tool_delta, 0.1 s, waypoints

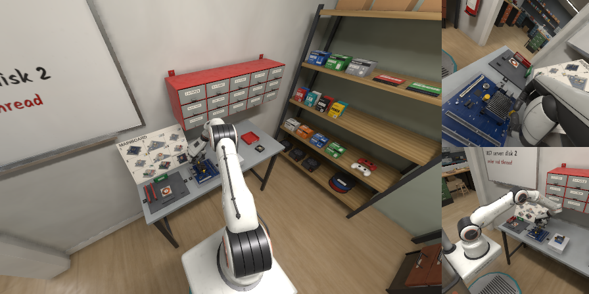R -168 837 702, -3 100 5, -85 1 -53, 0, tips 25 52 155, 26 79 158, 9 64 89, -14 61 79, -31 60 72. Base. Camera 881, 0 70 72, 100 0 0

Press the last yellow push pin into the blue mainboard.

R501500502t501505498i501494497m500500501r499500501l501500500 B500499500
